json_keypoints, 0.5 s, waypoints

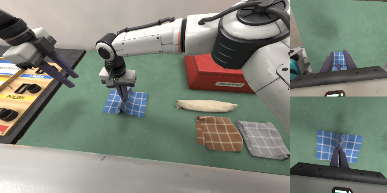R 420 138 851, 0 0 -100, 4 100 0, 5. L 406 331 972, 8 -18 -98, 99 16 5, 40. Base. Head 6 54. Camera 142 7 1267, 58 6 -81, 10 -99 0
{"right": {"points": [420.3, 138.2, 970.5, 419.4, 126.0, 850.5, 420.5, 150.8, 850.6]}, "left": {"points": [396.4, 353.0, 1089.4, 436.1, 336.2, 973.4, 376.6, 326.7, 970.1]}, "base": [0.0, 0.0, 0.000], "head": [0.101, 0.949]}

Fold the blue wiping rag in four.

{"right": {"points": [415.8, 138.9, 1010.3, 414.8, 125.5, 890.3, 415.9, 152.2, 890.3]}, "left": {"points": [396.1, 353.0, 1089.0, 435.8, 336.3, 973.0, 376.3, 326.8, 969.7]}, "base": [0.0, -0.1, 0.000]}
